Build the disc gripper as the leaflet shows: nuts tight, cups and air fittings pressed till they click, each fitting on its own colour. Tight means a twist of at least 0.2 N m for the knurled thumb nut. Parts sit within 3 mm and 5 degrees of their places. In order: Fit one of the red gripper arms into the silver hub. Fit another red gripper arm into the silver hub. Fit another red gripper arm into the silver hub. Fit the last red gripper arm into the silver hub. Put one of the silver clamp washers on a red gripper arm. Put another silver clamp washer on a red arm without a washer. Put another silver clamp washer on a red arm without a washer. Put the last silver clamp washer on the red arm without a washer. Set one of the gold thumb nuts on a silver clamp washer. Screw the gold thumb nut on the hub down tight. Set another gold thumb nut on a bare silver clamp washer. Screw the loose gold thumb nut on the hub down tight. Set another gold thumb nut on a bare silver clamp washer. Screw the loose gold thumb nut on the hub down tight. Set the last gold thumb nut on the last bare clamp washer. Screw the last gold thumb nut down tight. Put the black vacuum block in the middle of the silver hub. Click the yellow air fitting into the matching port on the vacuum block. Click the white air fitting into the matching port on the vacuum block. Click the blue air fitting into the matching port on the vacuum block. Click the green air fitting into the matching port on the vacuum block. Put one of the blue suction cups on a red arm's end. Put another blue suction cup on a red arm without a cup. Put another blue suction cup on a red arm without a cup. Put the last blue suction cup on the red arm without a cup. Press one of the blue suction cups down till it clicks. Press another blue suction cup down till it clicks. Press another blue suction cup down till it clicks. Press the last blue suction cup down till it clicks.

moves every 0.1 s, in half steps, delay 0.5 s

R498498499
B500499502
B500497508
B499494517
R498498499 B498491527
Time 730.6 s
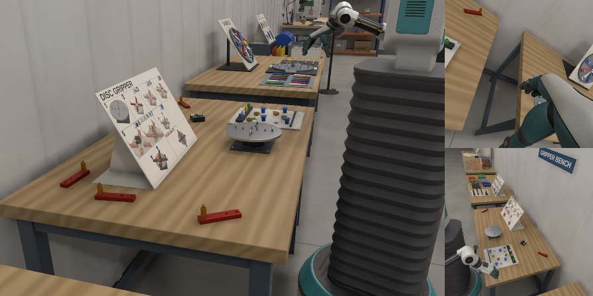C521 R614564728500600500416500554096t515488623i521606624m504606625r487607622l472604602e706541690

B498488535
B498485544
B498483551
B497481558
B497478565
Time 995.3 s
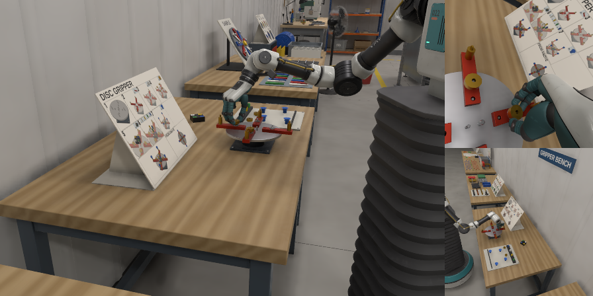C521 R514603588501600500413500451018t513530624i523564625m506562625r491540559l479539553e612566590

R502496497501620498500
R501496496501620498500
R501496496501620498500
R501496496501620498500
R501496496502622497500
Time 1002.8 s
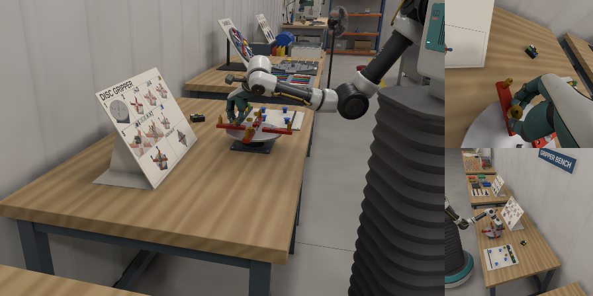C521 R514603588499600498458501591018t515530624i524563626m507564625r490542556l478541551e604577558

R502494497499584497500
R502494497499570497500
R502494497501546498500
hold
hold
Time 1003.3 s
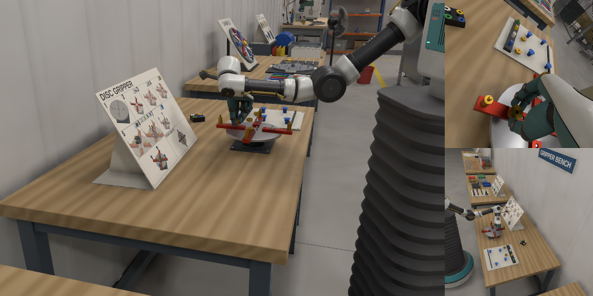C521 R514603588499600500552501586018t515530624i524563626m506563625r490543556l478542551e582561549

hold
R502494497498496499500t502507499i499496499m500496499
R502494497500490500500t500501500i500499500m500499500
R502496497500472500500t500498500i500502500m500502500
R502496497500452500500t500496500i500504500m500504500
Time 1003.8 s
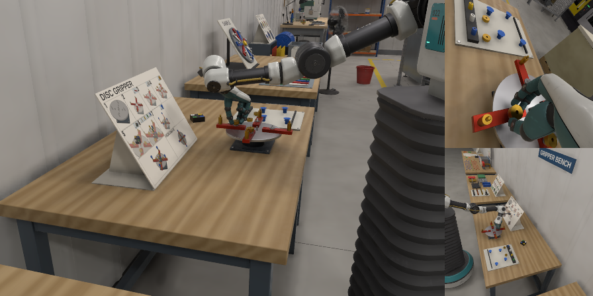C521 R514603588500600500582500558018t515530624i524563626m506563625r490543556l478542551e569543550

R504496498500430500500t500495499i500507499m500506499r500499502l500499501
R504496498500416500500t500496500r500499504l500498504
R506498499500404500500t500498500i500503500m501502500l501497504
R504498498500390500500r500499506l501499505
R504498498502384501500i500499500r500500504
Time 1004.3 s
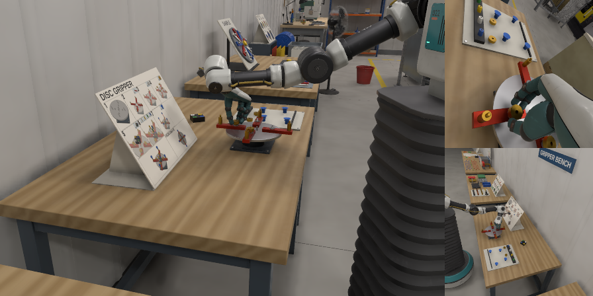C521 R514603588500600500574500567022t515528624i524565626m506565626r490543556l478542551e571547550

R503496499502380501500r500501503l500500503
R503496499500380500500r500500502
R501496498500380500500l500500502
R501496498499380502500
R501496498499382502500r500499501l501500501
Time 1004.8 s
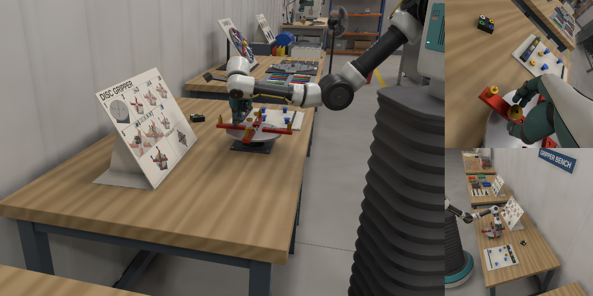C521 R514603588501600499504501600031t515523624i524571626m506570626r490541562l478539556e589568550

R501496498499384502500
R499496497498384499500r500499501
R501496498498388499500
R501496498497392501500r500500501
R501496498497394501500
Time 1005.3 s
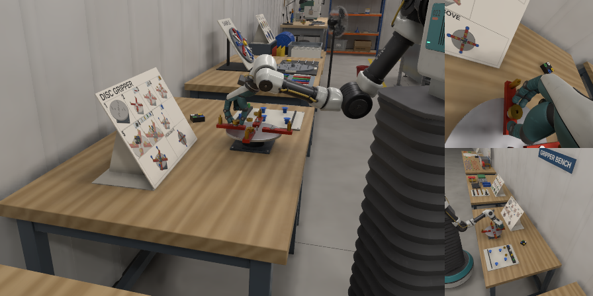C521 R514603588501600500417500556031t515523624i524570625m507570626r490541564l478539559e610578564

R500496500497396501500
R500494500498396499500
R500494500497398498500
R499494497498400499500
R499494497498406499500
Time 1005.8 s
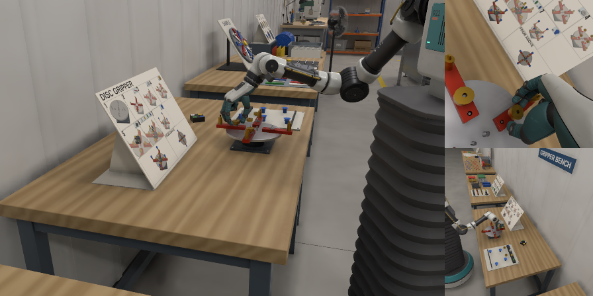C521 R514603588500600502406501465031t515523624i524570625m507570626r490540566l479539559e615569587

R502494497498418499500
R502494497498432499500
R505494496500450500500
hold
R507494497503492499500
